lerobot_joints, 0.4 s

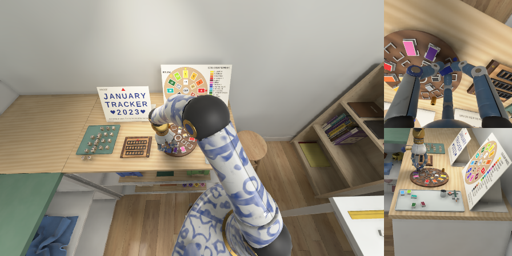R joints -59 43 5 95 -5 43 -38, 288 444 45, 0 -1 -100, -26 97 -1, 18, tips 0 -17 146, 14 8 146, -16 9 146. Torso joints 532. Base. Camera 6 179 745, 52 22 -82, 39 -92 0
{"j1.pos": -59.4, "j2.pos": 43.4, "j3.pos": 4.9, "j4.pos": 94.8, "j5.pos": -5.3, "j6.pos": 42.6, "j7.pos": -38.3, "grip.pos": 13, "thumb_x.pos": 0.0, "thumb_y.pos": -17.1, "thumb_z.pos": 146.0, "index_x.pos": 13.6, "index_y.pos": 8.0, "index_z.pos": 145.6, "middle_x.pos": -16.3, "middle_y.pos": 9.3, "middle_z.pos": 145.8, "t1.pos": 532.4, "forward.pos": 0.0, "left.pos": 0.0, "turn_left.pos": 0.0}

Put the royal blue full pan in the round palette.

{"j1.pos": -59.2, "j2.pos": 43.9, "j3.pos": 4.9, "j4.pos": 94.9, "j5.pos": -5.2, "j6.pos": 41.9, "j7.pos": -38.3, "grip.pos": 2, "thumb_x.pos": 0.0, "thumb_y.pos": -12.9, "thumb_z.pos": 144.1, "index_x.pos": 12.0, "index_y.pos": 6.8, "index_z.pos": 145.0, "middle_x.pos": -11.9, "middle_y.pos": 4.3, "middle_z.pos": 143.5, "t1.pos": 532.4, "forward.pos": 0.1, "left.pos": 0.3, "turn_left.pos": 0.0}
